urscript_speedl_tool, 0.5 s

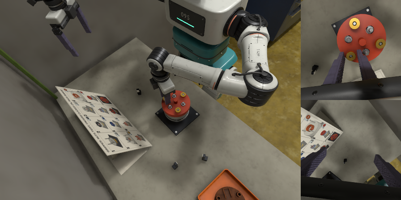R -381 504 606, 0 100 0, 23 0 97, 128. L -50 716 417, 0 100 0, 40 0 -92, 33. Base. Camera 866, -14 86 49, 99 16 0

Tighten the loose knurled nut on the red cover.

speedl(in_tool([0.000, 0.000, 0.000, 0.00, 0.00, 0.00]), a=5) # right
rq_move(0) # right
speedl(in_tool([0.000, 0.000, 0.001, 0.00, -0.01, -2.08]), a=5) # left
rq_move(189) # left
set_base([0.000, 0.000, 0.000])
